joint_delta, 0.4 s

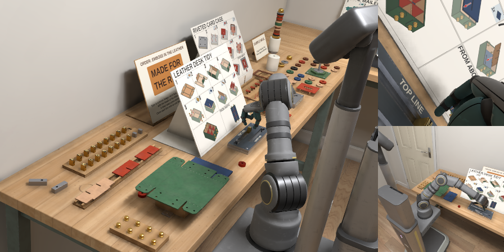R joints 42 33 -35 88 66 52 -109, 335 -461 44, 1 -27 -96, 100 -4 2, 14, tips 12 21 105, 13 58 106, 6 36 58. Torso joints 403. Base. Camera -196 1185 887, 38 -80 -46, -87 -48 12

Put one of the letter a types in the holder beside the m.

R369346440636413465572501t500500500i500499500m500500503 B500500500
